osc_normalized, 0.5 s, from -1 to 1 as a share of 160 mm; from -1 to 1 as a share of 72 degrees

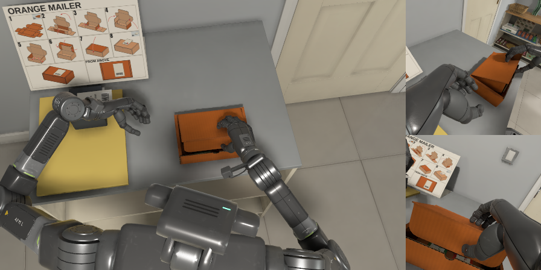R 440 -52 922, 35 43 -83, 86 21 46, 47, tips 14 15 125, 21 76 125, 4 77 125, -13 78 121, -28 78 109. L 423 193 973, -33 -63 -71, -91 42 6, 31, tips 15 -23 124, 21 -69 125, 4 -70 125, -13 -70 121, -28 -72 110. Base. Camera -80 -13 2048, 42 2 -91, 10 -100 2

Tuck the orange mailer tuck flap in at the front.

[-0.023, -0.005, -0.042, 0.008, -0.034, -0.001, 0.35, 0.001, 0.013, 0.001, 0.000, 0.000, 0.000, 0.004, -0.011, 0.001, 0.001, -0.011, 0.002, 0.000, 0.000, 0.000, -0.003, 0.000, 0.001, 0.000, 0.000, 0.000, 0.34, 0.000, 0.000, 0.000, 0.000, 0.000, 0.000, 0.000, 0.000, 0.000, 0.000, 0.000, 0.000, 0.000, 0.000, 0.000, 0.000, 0.000, 0.000]
